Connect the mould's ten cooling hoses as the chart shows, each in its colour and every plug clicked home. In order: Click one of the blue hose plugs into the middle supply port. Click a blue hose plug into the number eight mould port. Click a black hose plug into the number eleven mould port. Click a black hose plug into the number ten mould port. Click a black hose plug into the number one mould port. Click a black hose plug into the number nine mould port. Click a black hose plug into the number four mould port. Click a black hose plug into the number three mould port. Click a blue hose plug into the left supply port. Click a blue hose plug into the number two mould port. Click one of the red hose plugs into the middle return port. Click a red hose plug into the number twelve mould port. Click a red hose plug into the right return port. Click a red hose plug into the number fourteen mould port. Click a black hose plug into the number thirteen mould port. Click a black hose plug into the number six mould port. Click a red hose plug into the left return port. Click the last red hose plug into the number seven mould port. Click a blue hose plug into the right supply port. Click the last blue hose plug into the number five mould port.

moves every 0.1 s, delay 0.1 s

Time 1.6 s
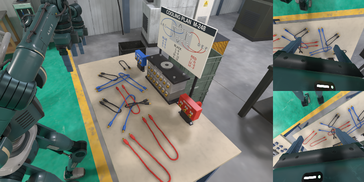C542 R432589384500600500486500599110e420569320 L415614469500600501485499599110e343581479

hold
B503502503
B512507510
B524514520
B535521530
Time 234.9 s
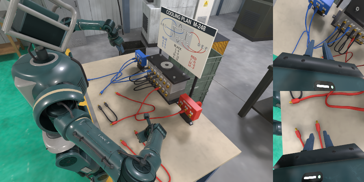C542 R504695368470583548585500553032e496609284 L469638509527592528572500431028e382594512

R490519513e508512512
R490520514
R491518512
R495513508
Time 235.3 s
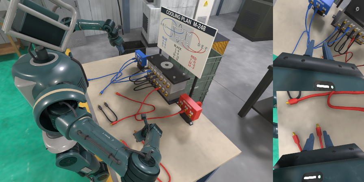C542 R499703374469583547585501553032e501614290 L469638509527592528572500431028e382594512

R497509505
R498505503
hold
hold
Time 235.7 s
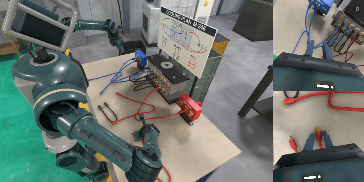C542 R498706376470583547585500553031e502615292 L469638509527592528572500431028e382594512

R500501500500501500469
hold
hold
R498500499500499501500
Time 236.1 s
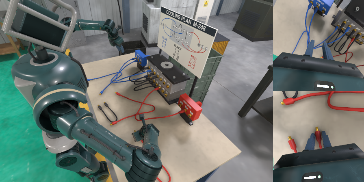C542 R499706376471583548585500552020e502615292 L469638509527592528572500431028e382594512

hold
hold
hold
hold
R500496500
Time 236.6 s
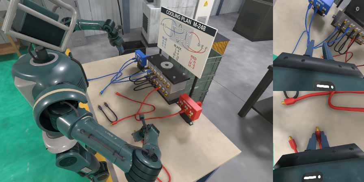C542 R498706376470582548585500553016e502616292 L469638509527592528572500431028e382594512

R500490500
R500478500500501500500
R501466501
R501454501500502500500
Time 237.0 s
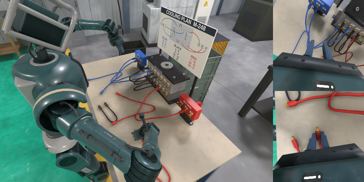C542 R498700376470582548585500552016e500612288 L469638509527592528572500431028e382594512

R501446501501503500500
R500440502501504501500e486480482 Le501500500
R500438502501504501500e486481483
R501438502501504501500
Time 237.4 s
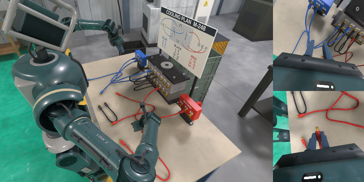C542 R498676376473582551588500548016e494604281 L469638509527592528572500431028e382594512

R501438503501504501500
R500437503501504501500
R500436503502505501500
R500437503503505502500
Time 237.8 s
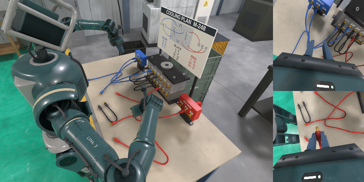C542 R499652377475581553590500543016e490600277 L469638509527592528572500431028e382594512

R500437504504505502500e496485499
R501436505506505503500
R501437505507505503500
R501437505507506503500
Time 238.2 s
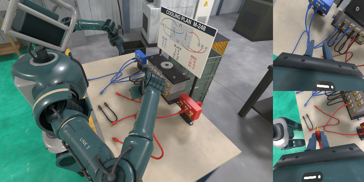C542 R499625379477577560593500536016e488595276 L468638509527592528572500431028e382594512

R501438506508507502500
R502445508507510502500
R503456511506513502500e499484504
R504469515504517501500
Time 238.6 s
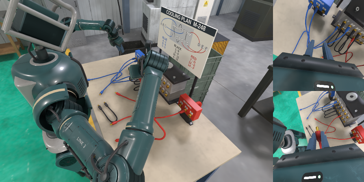C542 R499599381482569570597500525016e488590277 L469638509527592528572500431028e382594512

R505482519503521500500
R506492521501523500500
R506497522501524500500
R506495523501525499500
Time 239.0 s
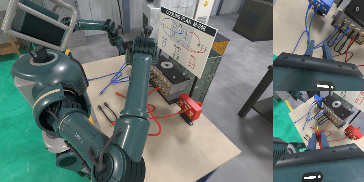C542 R502590390506565575600500492016e489581281 L469638509527592528572500431028e382594512

R506489522502524499500
R506477521503524498500e496463522
R505466519504524498500
R504456517504523498500
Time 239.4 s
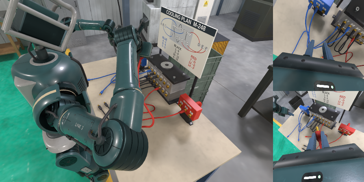C542 R504585398530563572593500462016e489571287 L469638509527592528572500431028e382594512

R505455514504521498500
R508470508502518499500
R511492502500515500500
R516519495499511502500e507504506
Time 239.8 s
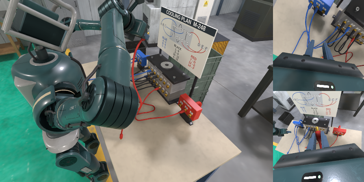C542 R506568404552559562577500436016e484556298 L468638509527592528572500431028e382594512

R520540490498508503500e514516497
R523554488497506504500e514520492
R522557487497505504500e512520491
R521559487496504505500e513522492
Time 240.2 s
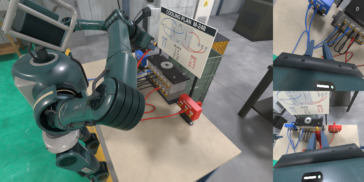C542 R516585400557563552567501425016e489562297 L469638509527592528572500431028e382595512

R521559487496504505500e512522493
R522558486497505504500e511521495
R521557487497505504500e511521496
R521557487497505504500e511521498
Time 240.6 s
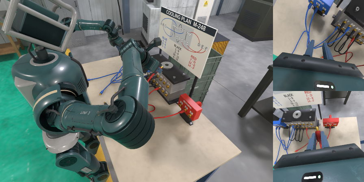C542 R524608395557568546562502422016e493569295 L469638509527592528572500431028e382595512

R521558487497505504500e511521499
R521559487497505504500e511521501
R521558487497505504500e511521503
R521558487497505504500e512528501
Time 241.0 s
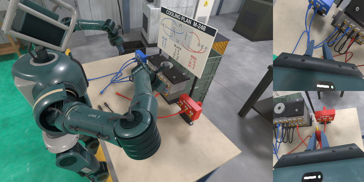C542 R534636389555574538555502417016e499581295 L469638509527592528572500431028e382595512

R521557487497505504500e512531503
R521557487497505504500e511528506
R521557488497504504500e510529506
R520553490497504504500e509526508
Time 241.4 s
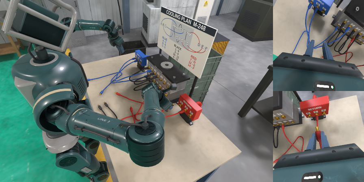C542 R542658384553579531549501413016e503591297 L469638509527592528572500431028e382595512

R521548492497504503500
R522537498498503502500
R523526503
R524516508500501501500
